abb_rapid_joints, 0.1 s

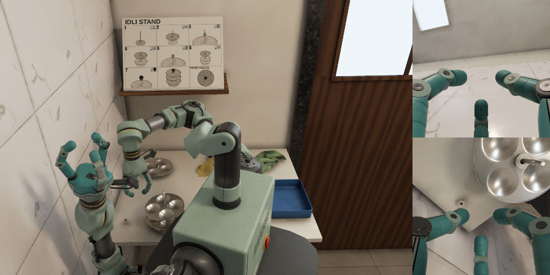R joints 100 44 -88 116 -119 115 83, 438 -192 175, 1 0 -100, -66 75 0, 34, tips 0 -25 147, 22 12 146, -22 12 147. L joints 45 -15 -10 139 -5 14 67, 263 163 609, -26 14 96, 4 -99 15, 40, tips 0 28 146, 24 -14 147, -24 -14 146. Torso joints 311. Base. Camera -175 584 959, 34 -79 -51, -92 -39 -2
T_ROB_R: MoveAbsJ [100.2,43.7,-88.5,116.1,-118.7,115.3,82.9], vmax, fine, tool0;
T_ROB_R: g_MoveTo 34.1;
T_ROB_R: Set_thumb [0.0,-25.1,147.0];
T_ROB_R: Set_index [21.6,12.3,146.5];
T_ROB_R: Set_middle [-21.9,12.4,147.0];
T_ROB_L: MoveAbsJ [44.7,-14.9,-9.9,138.6,-4.6,13.6,67.4], vmax, fine, tool0;
T_ROB_L: g_MoveTo 39.8;
T_ROB_L: Set_thumb [0.0,27.9,146.3];
T_ROB_L: Set_index [24.2,-14.0,146.5];
T_ROB_L: Set_middle [-24.2,-13.9,146.4];
Set_torso [311.3];
Set_base [0.0,0.0,0.0];

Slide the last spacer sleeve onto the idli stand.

T_ROB_R: MoveAbsJ [94.3,40.3,-91.3,110.3,-122.7,108.3,77.2], vmax, fine, tool0;
T_ROB_R: Set_index [21.0,12.6,146.6];
T_ROB_R: Set_middle [-21.8,12.4,147.1];
T_ROB_L: MoveAbsJ [44.8,-15.0,-10.1,138.6,-4.7,13.5,67.4], vmax, fine, tool0;
T_ROB_L: g_MoveTo 40.3;
T_ROB_L: Set_thumb [0.0,28.2,147.1];
T_ROB_L: Set_index [23.7,-13.9,146.5];
T_ROB_L: Set_middle [-24.4,-14.1,146.5];
